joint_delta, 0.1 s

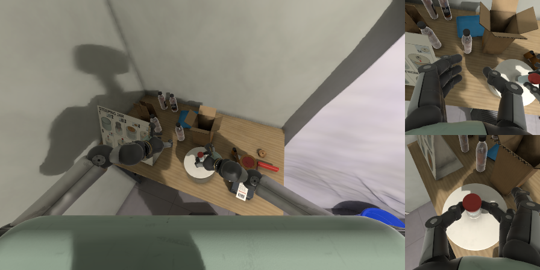R joints 5 35 -51 122 -9 -48 126, 443 8 209, 58 50 -64, 65 -76 -1, 23, tips 0 -21 144, 23 77 145, 0 20 146, -23 77 145. L joints 0 47 -18 134 -45 -56 168, 495 191 288, 69 -20 -69, -29 -96 -1, 40, tips 0 29 145, 23 -28 146, 0 -28 146, -23 -28 147. Torso joints 934. Base. Head 0 54. Camera 125 1 850, 58 0 -81, 0 -100 0

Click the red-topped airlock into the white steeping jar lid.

R496495494482514511486485t500525489i500500500m500461478r500501500 L503499499497498501501501t500500500i500500500m500500500r500500500 B500500500
